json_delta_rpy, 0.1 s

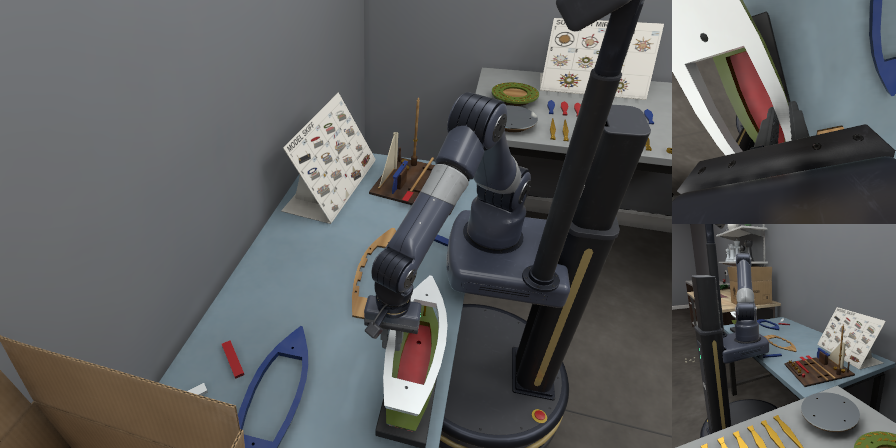R 270 462 900, -1 0 -100, 100 1 -1, 17. Base. Camera 182 1120 1788, 22 -74 -64, -97 -26 -4

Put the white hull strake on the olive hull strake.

{"arm": {"position": {"x": -0.3, "y": -0.2, "z": -4.5}, "grip": 0.00}}
